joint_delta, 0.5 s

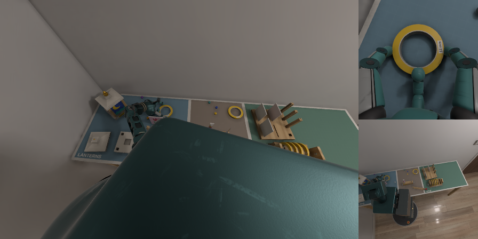R joints 43 31 54 -63 -65 -130, 318 -458 -4, -47 -31 -83, -13 95 -28, 87, tips 0 -68 154, 58 33 154, 18 -11 99. Torso joints 664. Base. Head -72 61. Camera 50 -62 740, 15 -46 -88, -95 -31 0

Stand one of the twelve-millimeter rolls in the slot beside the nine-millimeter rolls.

R491499535481469469484t500512501i482490501m500500501 B500500500
